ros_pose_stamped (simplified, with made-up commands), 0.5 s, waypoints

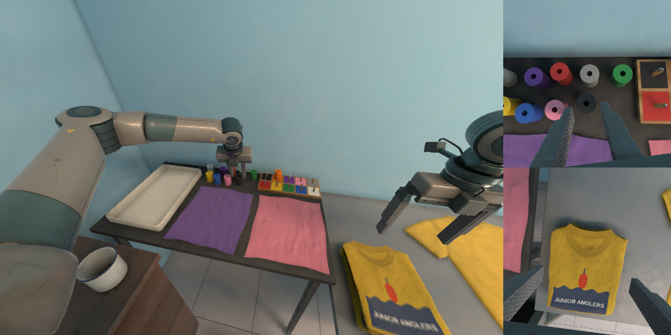R 457 -324 1009, 0 0 -100, 1 -100 0, 128. L 707 193 924, 37 5 -93, 15 -99 0, 40. Base. Head 11 36. Camera 141 16 1381, 80 16 -58, 20 -98 0
right_pose: {position: {x: 0.4566, y: -0.3241, z: 1.0086}, orientation: {x: -1.000, y: -0.005, z: 0.000, w: 0.002}}
right_gripper: {position: 0.1280}
left_pose: {position: {x: 0.7074, y: 0.1933, z: 0.9238}, orientation: {x: -0.979, y: -0.072, z: -0.188, w: 0.013}}
left_gripper: {position: 0.0402}
base: {forward: 0.0000, left: 0.0000, turn_left: 0.000}
head: {pan: 0.200, tilt: 0.621}

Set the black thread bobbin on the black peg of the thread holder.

right_pose: {position: {x: 0.4566, y: -0.3242, z: 1.0085}, orientation: {x: -1.000, y: -0.005, z: 0.000, w: 0.001}}
left_pose: {position: {x: 0.7268, y: 0.1973, z: 0.8759}, orientation: {x: -0.979, y: -0.072, z: -0.191, w: 0.015}}
base: {forward: 0.0001, left: 0.0001, turn_left: 0.000}
